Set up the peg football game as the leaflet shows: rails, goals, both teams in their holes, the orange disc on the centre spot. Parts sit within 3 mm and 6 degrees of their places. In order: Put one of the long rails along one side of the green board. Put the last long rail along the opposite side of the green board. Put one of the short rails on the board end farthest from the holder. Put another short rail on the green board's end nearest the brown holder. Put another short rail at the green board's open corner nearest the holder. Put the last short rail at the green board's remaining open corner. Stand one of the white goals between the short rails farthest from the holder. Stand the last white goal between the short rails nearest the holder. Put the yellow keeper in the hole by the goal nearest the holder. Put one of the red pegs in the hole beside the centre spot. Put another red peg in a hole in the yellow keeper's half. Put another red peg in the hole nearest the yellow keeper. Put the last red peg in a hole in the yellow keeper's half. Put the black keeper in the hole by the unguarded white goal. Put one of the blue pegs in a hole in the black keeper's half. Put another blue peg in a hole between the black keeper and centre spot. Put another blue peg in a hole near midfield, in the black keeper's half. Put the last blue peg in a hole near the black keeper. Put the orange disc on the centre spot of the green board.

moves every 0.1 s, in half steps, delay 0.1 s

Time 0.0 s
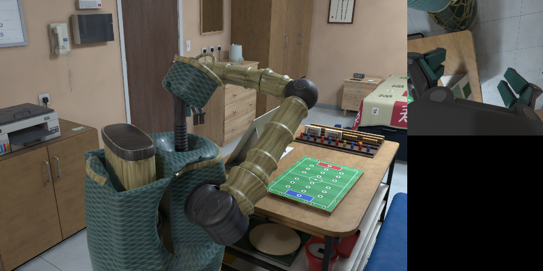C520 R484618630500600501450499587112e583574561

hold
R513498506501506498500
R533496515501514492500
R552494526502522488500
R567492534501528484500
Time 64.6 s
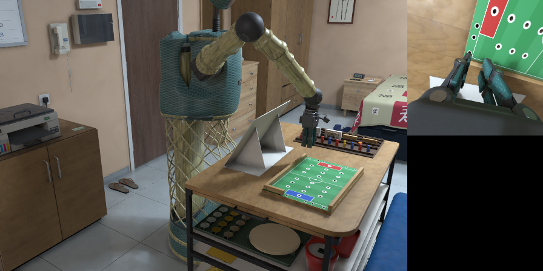C520 R629658666500600499441499420026e548520627

R566494592
R564494592
R560496590
R562494589
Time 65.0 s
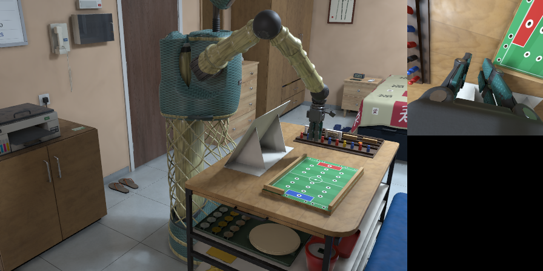C520 R642657686500600499441500419026e566519639

R562494591500498500500
R564494592
R561496593
R562498591
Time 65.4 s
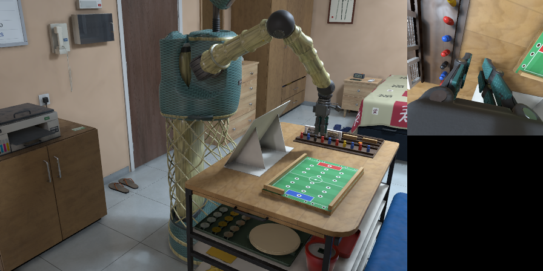C520 R656656706500600499441499419026e583520652

R562500589
R564502592
R562504591
R561508593
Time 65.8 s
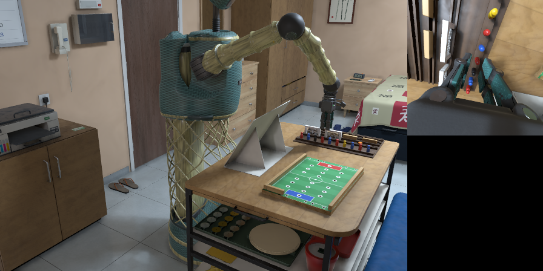C520 R669657726500600499441499419026e597524666

R560512589501498498500
R555520580
R548526569
R537532553
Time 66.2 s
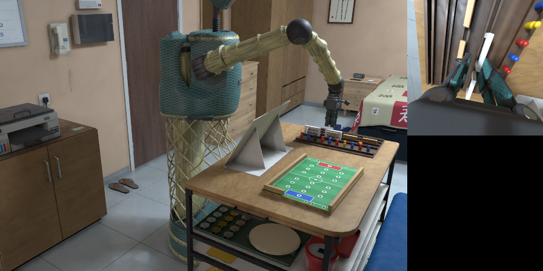C520 R681661744500600499442499418026e608531680

R526536536
R513532517
R504526508
R500514500
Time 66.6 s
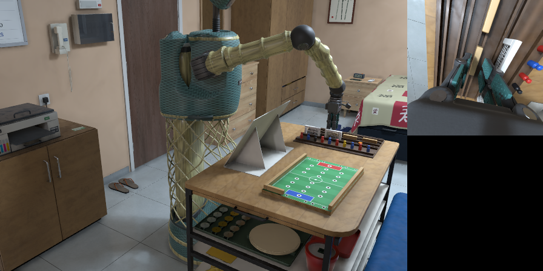C520 R685667749500600499442500418026e613537685

hold
R500500500
hold
R500502500
R498514499
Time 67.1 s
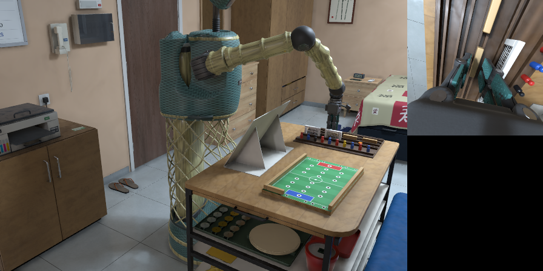C520 R685668749501600500442500418026e613537685

R498528499
R500532500
R500528500
R500516500
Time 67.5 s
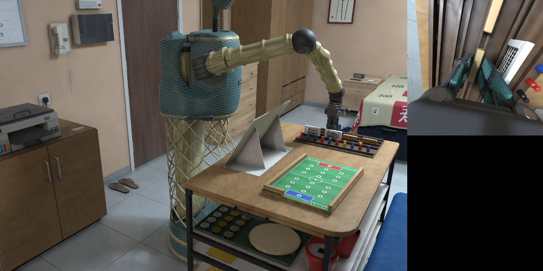C520 R685674749500600500442500418026e615541686

R500508500
hold
hold
R499500502500500500474
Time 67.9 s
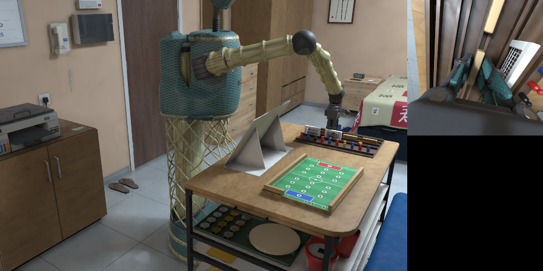C520 R685676749501600500442500418026e615542686

hold
hold
hold
R500496500
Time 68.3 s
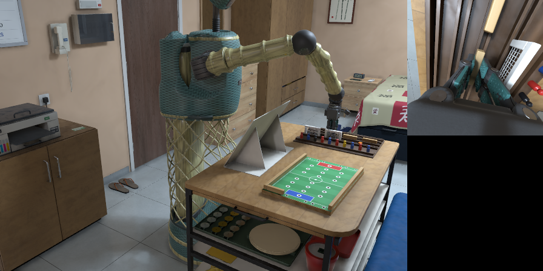C520 R685676749501600500442500418013e615542686

R500484500
R500468500
R496446494
R491430484
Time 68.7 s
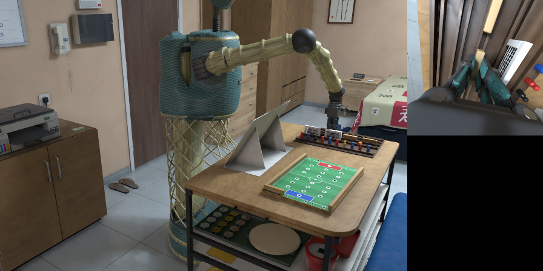C520 R685669748501600500442500418013e613538685

R476430460e461444461
R464440439502502501500e451446447
R455454421
R450472413
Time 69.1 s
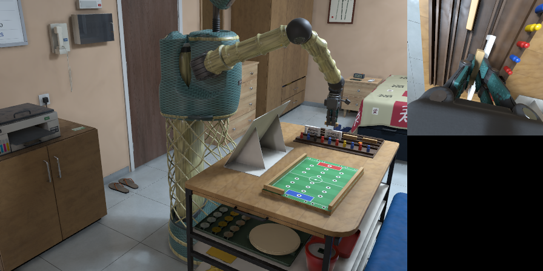C520 R678656736501600500441501419013e603526674

R446486410
R446496410
R446504410497502501500
R448506410
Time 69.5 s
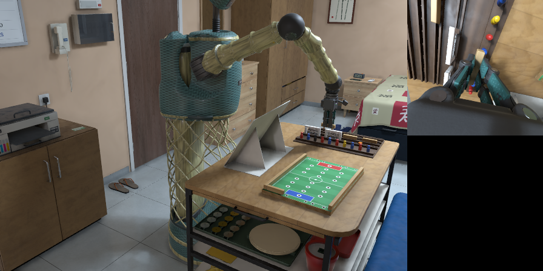C520 R666654717501600500441501419013e590522659

R448510410
R448512412
R446514412
R448516410499502502500
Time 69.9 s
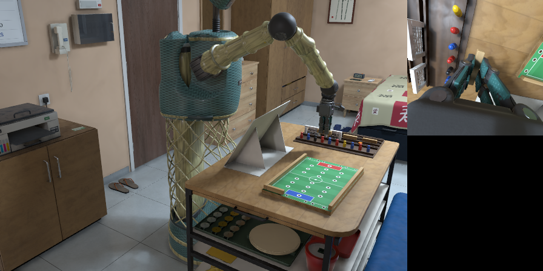C520 R655657697501600500441500419013e578522646

R448518412
R450518413
R449518415
R452518418
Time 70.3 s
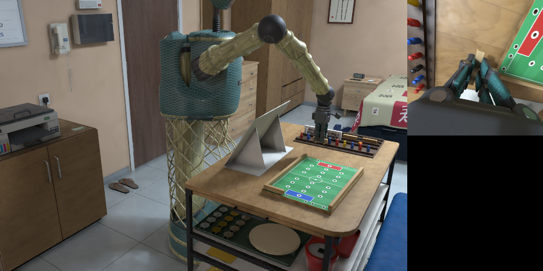C520 R644661678501600500440500420013e564524634

R456518426500502500500
R461520436
R470520452
R478522465
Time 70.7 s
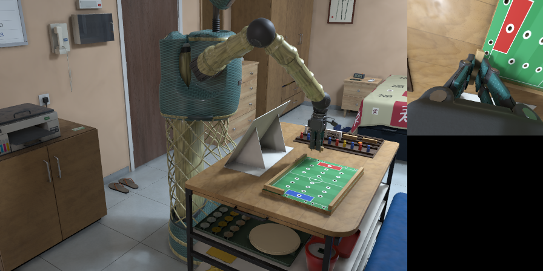C520 R635665663501600500439501420013e554527626

R489520482
R496518494
R500510500
hold
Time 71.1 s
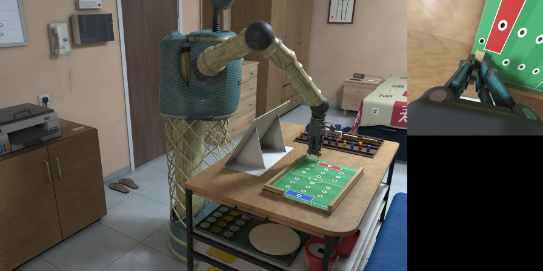C520 R634669661500600500440500420013e553529625

hold
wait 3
R501500503
hold
hold
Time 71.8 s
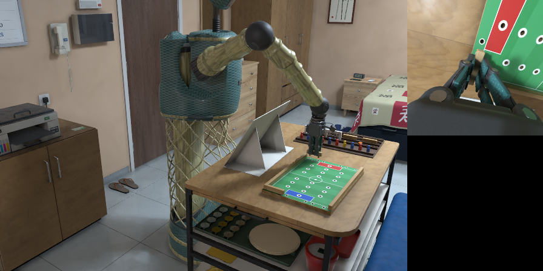C520 R634669661501600500440500420013e554529625

hold
R499502502
R498506499
R498510499
R500510500
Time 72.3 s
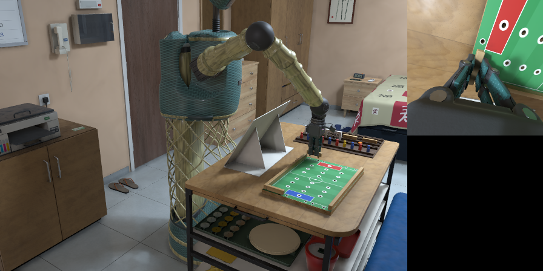C520 R634670661501600500439500420013e554530625

R500510500
R500510500
R499512502
R499512502
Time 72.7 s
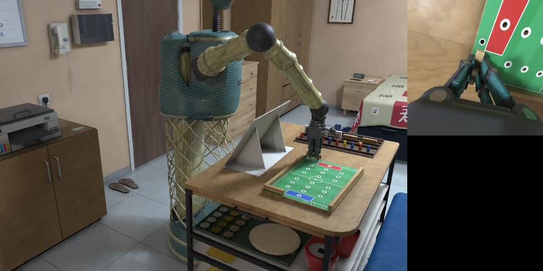C520 R634673661501600500439500420013e555531625

R499510502
R502510501
R502508501
R499504502
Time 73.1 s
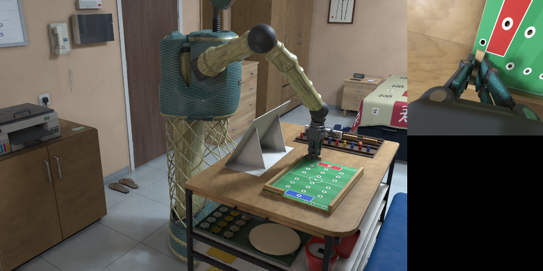C520 R634675661500600500439500420013e556532625

hold
hold
R502500501500500500513
hold
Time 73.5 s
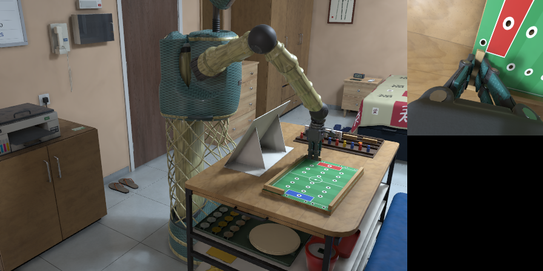C520 R634676661501600500440500420014e557532626

hold
R499498502
hold
R501482503
R504460506
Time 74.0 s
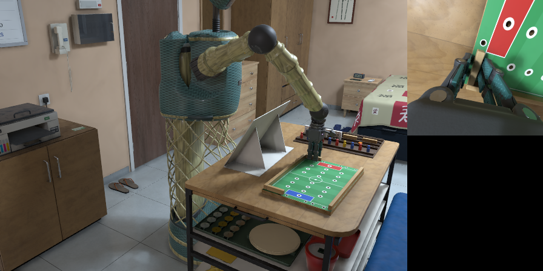C520 R634675661501600500439500420026e556532626

R523448525
R543450547
R563460562
R573468570500498500500
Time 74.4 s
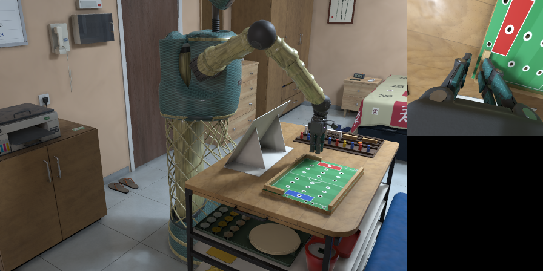C520 R641665667501600500439500420026e561526631

R574476574
R574480574
R573484576500500500500
R575486577
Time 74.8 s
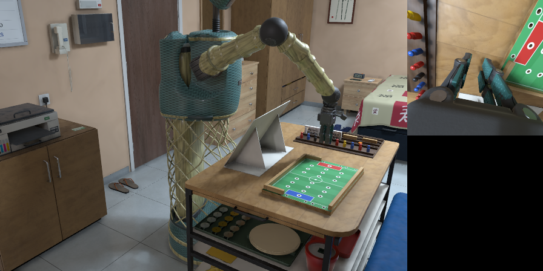C520 R656660683500600500440500420026e575526641

R577488577500498500500
R576490575
R574492574
R574492574
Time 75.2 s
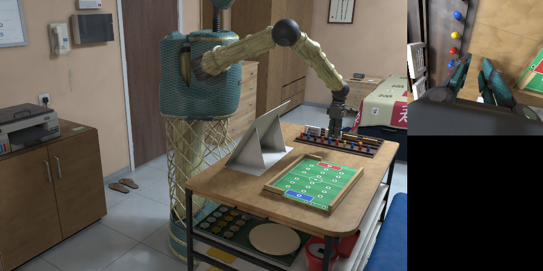C520 R673658700500600500441499419026e590529654

R577494577501498498500
R575500577
R574504574e559526569
R574508574
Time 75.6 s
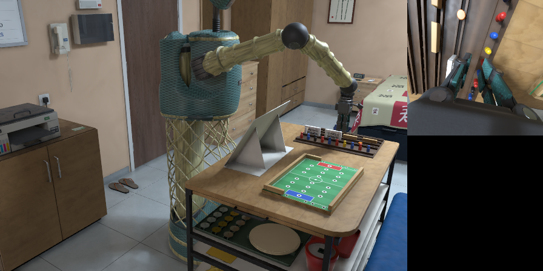C520 R689657716500600500441500419026e603535668

R568514568
R558524558
R544530543
R530536529499498497500
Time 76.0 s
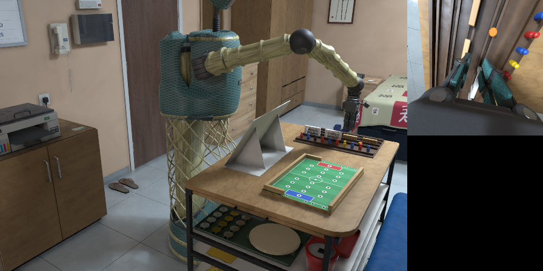C520 R703661730500600500441500419026e613543681

R516534516
R505528504
R501516498
R499506497
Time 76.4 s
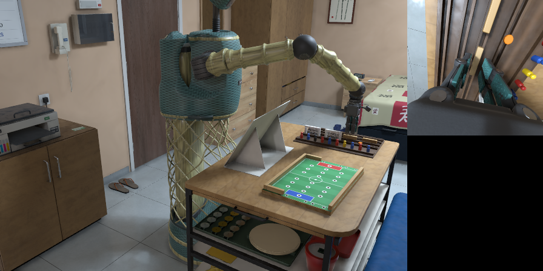C520 R706668733500600499442500418026e615548683

hold
hold
hold
hold
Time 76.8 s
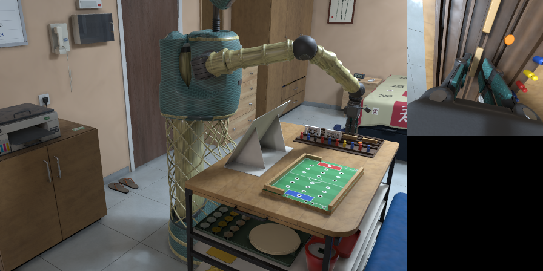C520 R706668733501600499442500418026e615548683

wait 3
R500516500
R500532500500502500500
R500536500
R500528500
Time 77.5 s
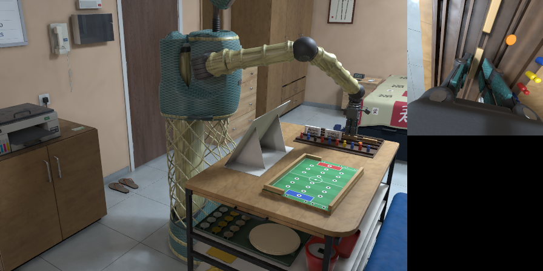C520 R706672733501600499441500419026e616551684

R498516499
R498506499
R500502500
R499502502500500500474
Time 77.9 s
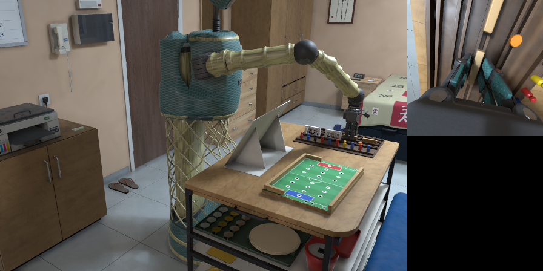C520 R706675733501600499441500419026e617553684

hold
hold
hold
R500496500
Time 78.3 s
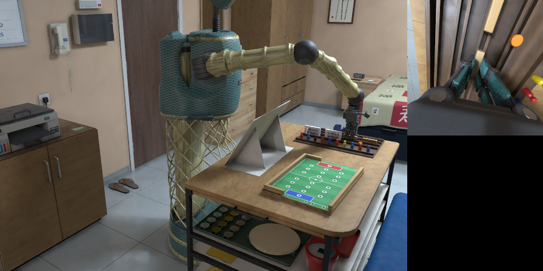C520 R706675733501600499441500419013e617553684

R500482500
R499464497
R494444487
R489432471
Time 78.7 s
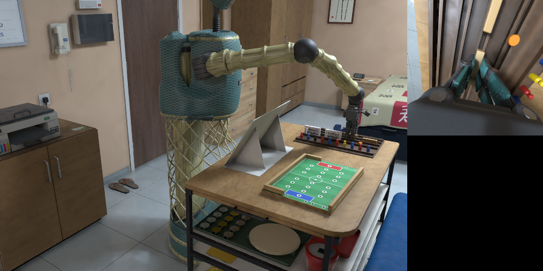C520 R706670733501600499441500419013e615548682

R481436445e466452457
R472452423e458458443
R464468407e453468433
R462480402e451478432
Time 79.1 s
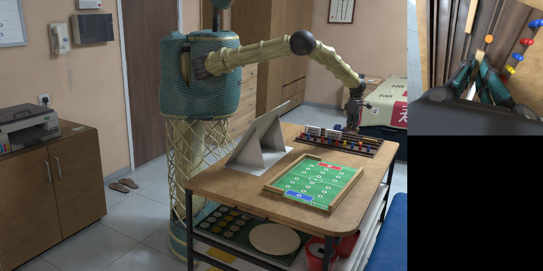C520 R701658719501600499441500419013e606539670

R464490403e453488435
R464498401499502502500e452492437
R463502398e453494439
R462504400
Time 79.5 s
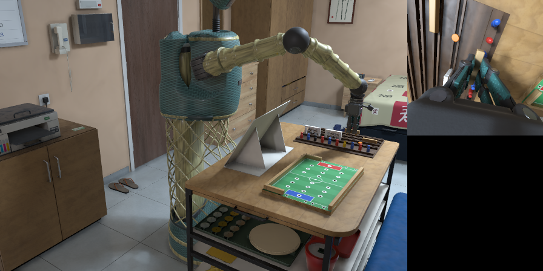C520 R693656698501600500441500419013e596537656

R462508400
R464510403
R464512403500502500500
R462512400
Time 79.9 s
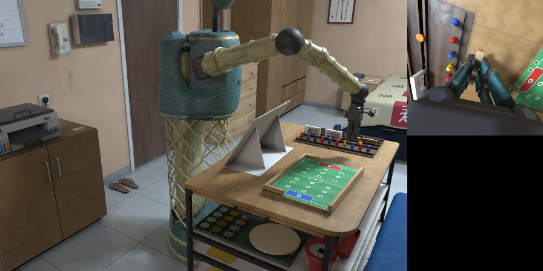C520 R685658676501600500441500420013e585538644

R464512403
R464512403
R466514404
R466516408
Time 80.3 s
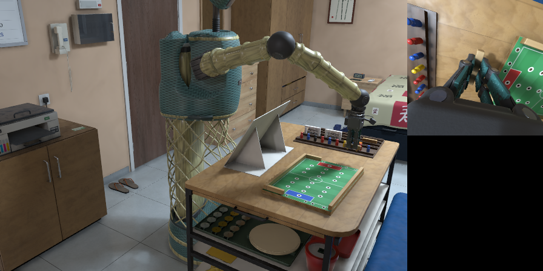C520 R677661654501600500440500420013e574541634

R469516419
R473518430
R481518445
R486518461500502500500
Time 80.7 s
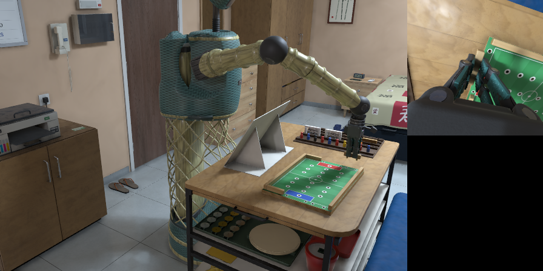C520 R671665637500600500440500420013e568545627

R490518480
R496518492
R500510500
hold
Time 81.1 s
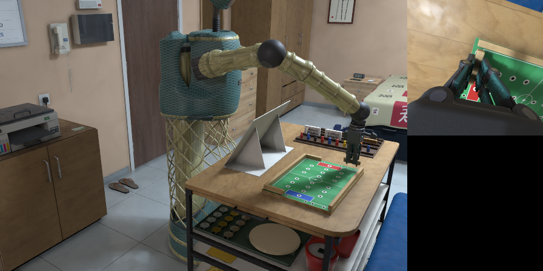C520 R669669633500600500439500421013e567547626

hold
hold
hold
hold
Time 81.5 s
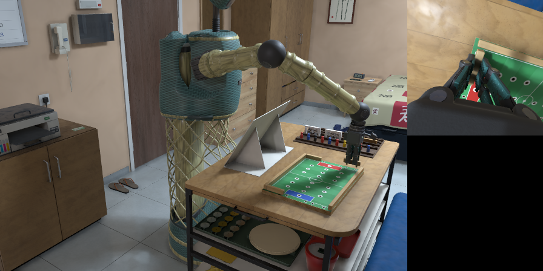C520 R669669633500600500439500421013e567547626

hold
R501500504
hold
hold
R500498500
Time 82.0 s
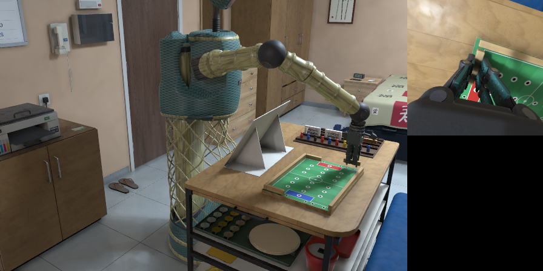C520 R669669633500600500439500421013e567547627

hold
R500500500
R500506500
R500510500
R500510500
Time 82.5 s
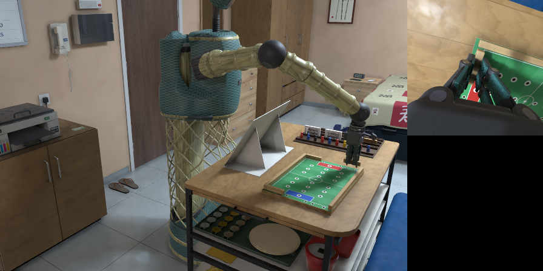C520 R669670633500600500439500421013e568548627

R500510500
R499510502
R499512502
R500512500
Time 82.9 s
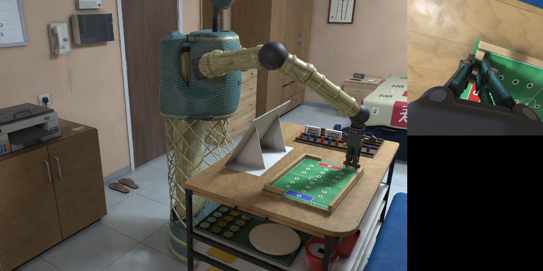C520 R669673633500600500439500421013e568549627

R500510500
R499510502
R499508502498500499500
hold
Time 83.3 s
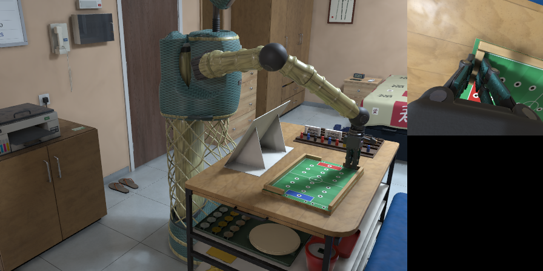C520 R669675633500600500439500421013e569550627

hold
hold
hold
R500500500500500500513
hold
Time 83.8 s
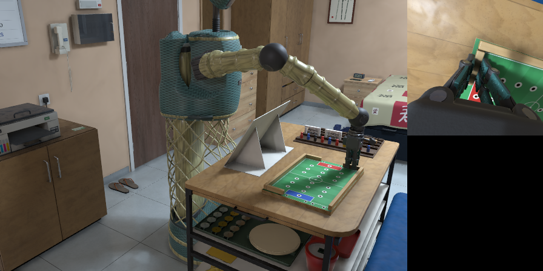C520 R669675633501600499439500421014e569550627

hold
hold
R499496502
R501480504
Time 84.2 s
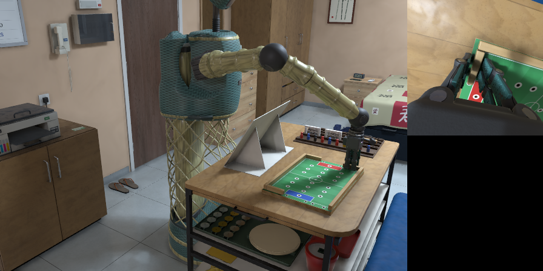C520 R669675633501600499439500421026e569550627

R505458510
R521450531
R538454555e532472530
R552466575499498502500
